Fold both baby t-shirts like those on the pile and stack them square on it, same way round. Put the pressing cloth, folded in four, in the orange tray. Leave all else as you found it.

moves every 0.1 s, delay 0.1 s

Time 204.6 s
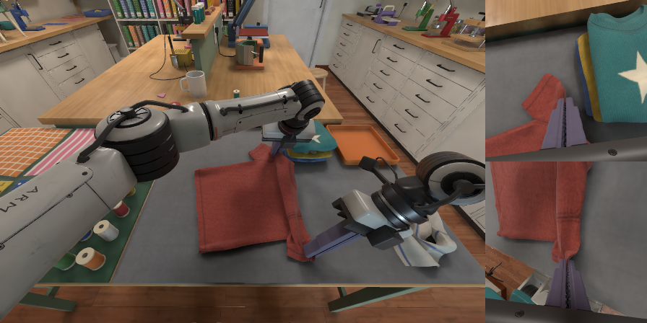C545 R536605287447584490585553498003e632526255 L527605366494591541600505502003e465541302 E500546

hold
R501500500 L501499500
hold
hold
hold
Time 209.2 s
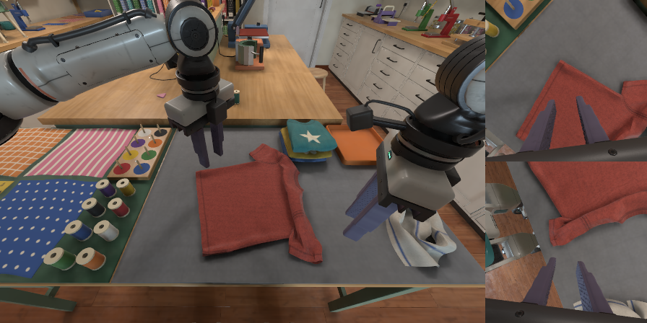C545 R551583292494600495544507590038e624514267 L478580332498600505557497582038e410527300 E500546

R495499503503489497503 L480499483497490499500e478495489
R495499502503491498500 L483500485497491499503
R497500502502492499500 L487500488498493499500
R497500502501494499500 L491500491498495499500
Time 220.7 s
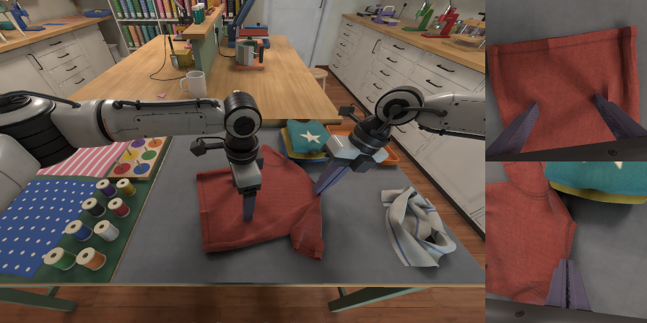C545 R552606328474597499596526512011e621526276 L499609322500600500474500596101e426539305 E500546

hold
R501500500
hold
hold
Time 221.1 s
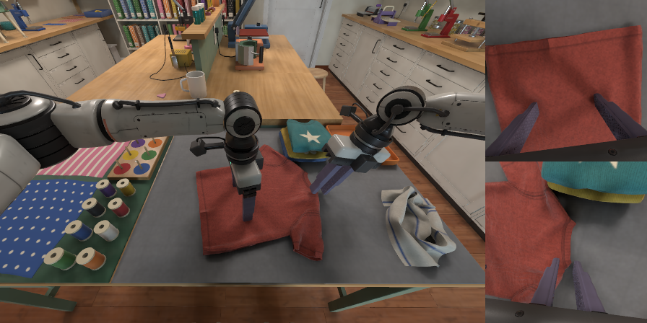C545 R553606328474597500596526511026e622526275 L499609322500600500474500596101e426539305 E500546

hold
R508500500 L500501500
R516500501500499499500 L500498500
R520500501 L500495500
R520500500 L500493500
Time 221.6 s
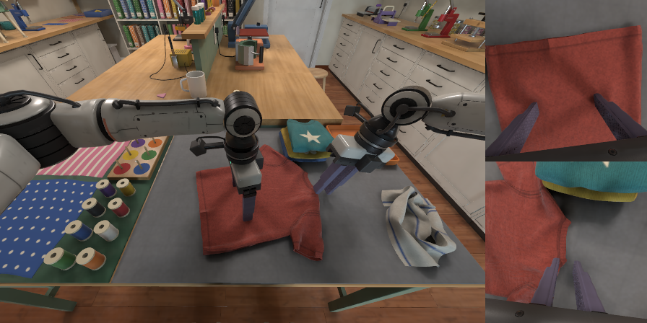C545 R557606328475597500596525512026e624526272 L499608322500600500474500597101e426538305 E500546

R517497498501495498500 L500491500
R512494495502490496503 L500490500
R508488494503488495500e501492496 L499490500
R506483493503487495504e501491496 L500490500499500500495
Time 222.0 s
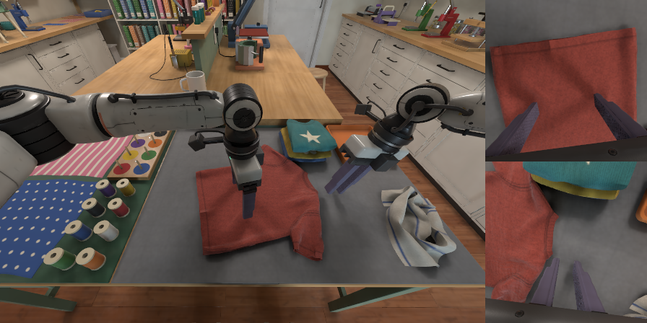C545 R564604327478598499595521522026e625525269 L499604322500600500474500597101e426536305 E500546

R504482492502486495500e500490497 L500491500
R503484492502486495500 L500493500500500500490
R501487492502486496500 L499494499
R499490492502486497500 L498494499500500500496
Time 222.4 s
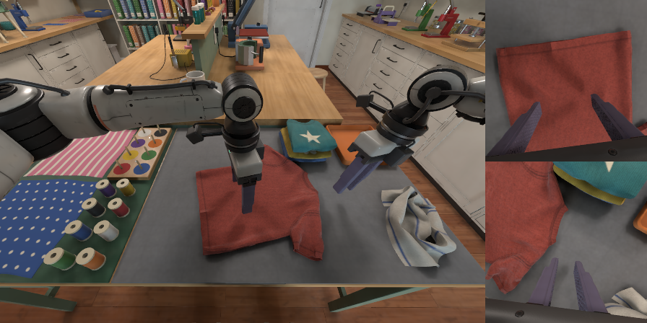C545 R565596323486599500590513542030e626522268 L499601322500600500474500597091e426534305 E500546

R498493492501486498500 L497494498
R498493493501486499503 L496494498500500500495
R498493493501485499500 L496494497
R499494492500485498500 L496494496500500500495
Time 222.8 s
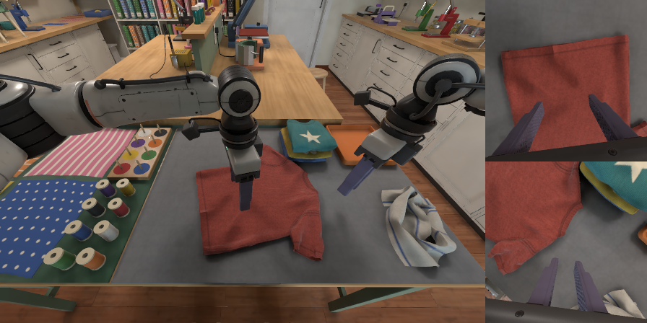C545 R565593320488599499579510561030e626521267 L498598321500600500474500596082e424533305 E500546

R498495492500486498500 L495494496
R497494491501486499503 L493495496500500500495
R497494491501485499500 L493495495
R498495491501485499500 L493495495500500500496
